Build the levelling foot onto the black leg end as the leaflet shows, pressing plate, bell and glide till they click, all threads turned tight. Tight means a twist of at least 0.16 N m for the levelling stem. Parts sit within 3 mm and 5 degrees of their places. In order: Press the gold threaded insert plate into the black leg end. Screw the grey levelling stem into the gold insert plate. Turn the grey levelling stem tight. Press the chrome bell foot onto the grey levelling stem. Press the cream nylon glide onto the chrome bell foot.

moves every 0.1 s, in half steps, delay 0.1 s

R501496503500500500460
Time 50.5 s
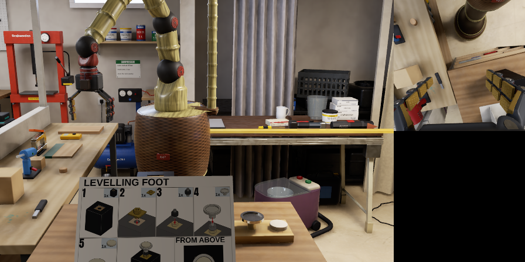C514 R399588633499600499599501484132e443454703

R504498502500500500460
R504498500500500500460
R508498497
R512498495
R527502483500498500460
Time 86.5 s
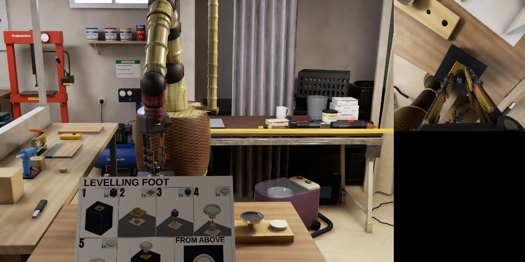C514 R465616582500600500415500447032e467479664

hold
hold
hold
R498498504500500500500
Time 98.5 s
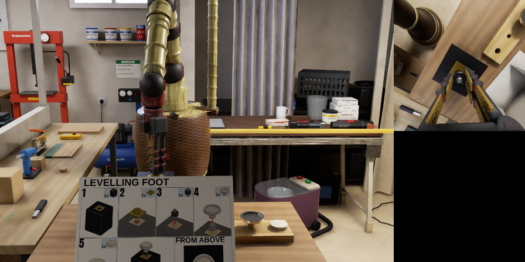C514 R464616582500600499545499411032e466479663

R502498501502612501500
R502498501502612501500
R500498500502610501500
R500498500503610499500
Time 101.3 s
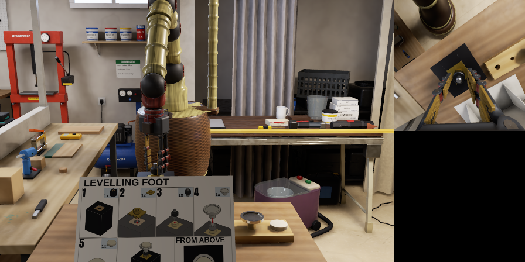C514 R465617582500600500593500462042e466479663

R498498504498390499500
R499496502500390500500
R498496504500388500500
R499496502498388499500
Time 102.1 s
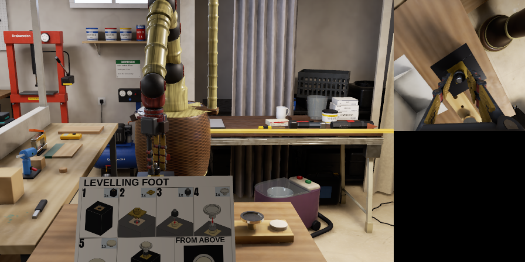C514 R465617582500600500534500594042e466479663

R499496502498390499482
R498498504499388497500
R498496504499396497500
R498496504500434500500
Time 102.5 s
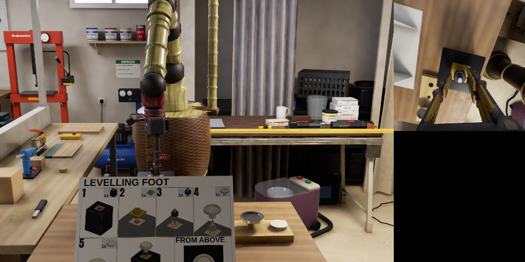C514 R465617582501600500447500585042e466479663

hold
R498496504500496500500
hold
hold
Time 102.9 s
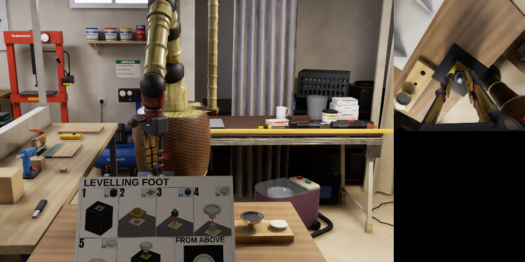C514 R465616582500600500432500573032e466479663

hold
R499498502500544500500
R499498502500590500500
R499498502500610500500
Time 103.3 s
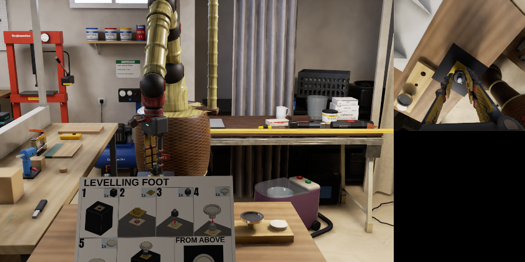C514 R465616582500600500440500580032e466479663

R499498502500612500500
R499498502502610501500
R499498502502610501500
R499498502502612501500
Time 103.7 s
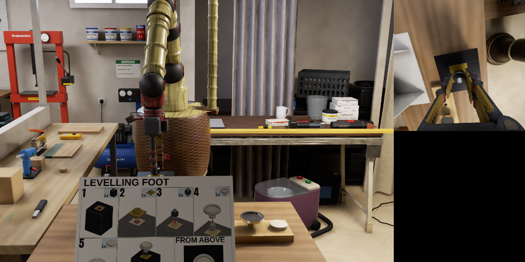C514 R465616582501600500516500599032e466479663

R499498502502612501500
R499498502502610501500
R501498503502610501500
R501498503502612501500
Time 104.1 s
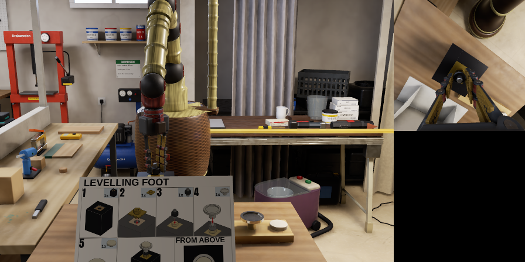C514 R464617582500600499588500548032e466480663

R501498503500612500500
R501498503500610500500
R501498503500610500500
R501498503500612500500
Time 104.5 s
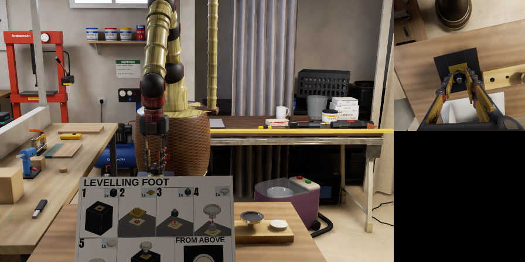C514 R464617582500600500598500480032e466480663

R501498503500612500500
R501498503502612501500
R501498503502610501500
R501498503502610501500
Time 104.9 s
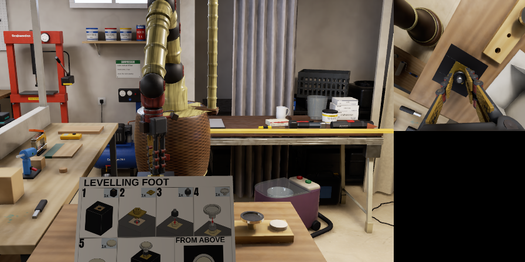C514 R464617582501600499553499415032e466480663

R502498501502612501500
R502498501502612501500
R502498501502610501500
R500498500503610499500
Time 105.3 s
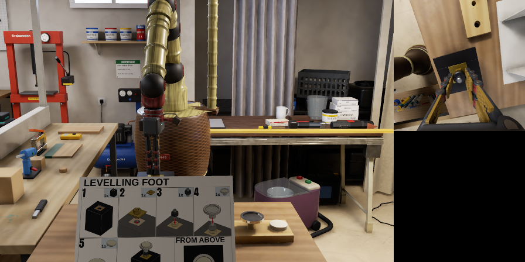C514 R464617582500600499475499403032e466479663

R500498500503612499500
R500498500501612498500
R500498500501604498510
R500498500501566498500
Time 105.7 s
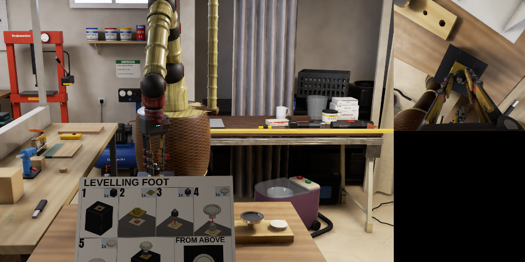C514 R465617582500600499413500451032e467480663

R500496500501526498500
hold
hold
R497496505
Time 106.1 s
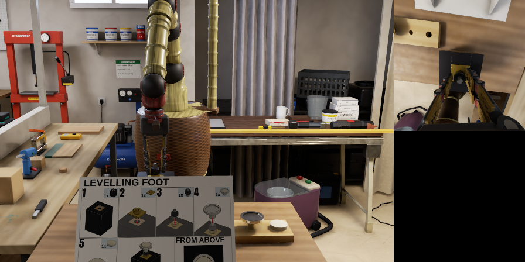C514 R465617581500600500402500479041e466480663

R497496505500492500500
R497496505498454499500
R498496504498414499500
R499496502498394499500
